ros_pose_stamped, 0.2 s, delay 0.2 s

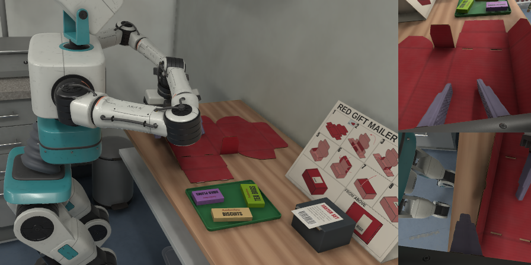R 318 -81 84, -8 22 -97, 99 9 -6, 0. L 484 24 20, 20 -67 -72, -96 -27 -1, 55. Base. Camera 14 -1312 748, 31 84 -45, 95 -29 10
right_pose: {position: {x: 0.3177, y: -0.0812, z: 0.0835}, orientation: {x: -0.672, y: -0.731, z: -0.054, w: 0.105}}
right_gripper: {position: 0.0000}
left_pose: {position: {x: 0.4836, y: 0.0240, z: 0.0196}, orientation: {x: 0.738, y: -0.559, z: 0.302, w: 0.225}}
left_gripper: {position: 0.0555}
base: {forward: 0.0000, left: 0.0000, turn_left: 0.000}

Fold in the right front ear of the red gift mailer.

right_pose: {position: {x: 0.3209, y: -0.1463, z: 0.0681}, orientation: {x: -0.625, y: -0.703, z: -0.227, w: 0.252}}
left_pose: {position: {x: 0.4777, y: 0.0254, z: 0.0009}, orientation: {x: 0.742, y: -0.567, z: 0.286, w: 0.217}}
left_gripper: {position: 0.0564}
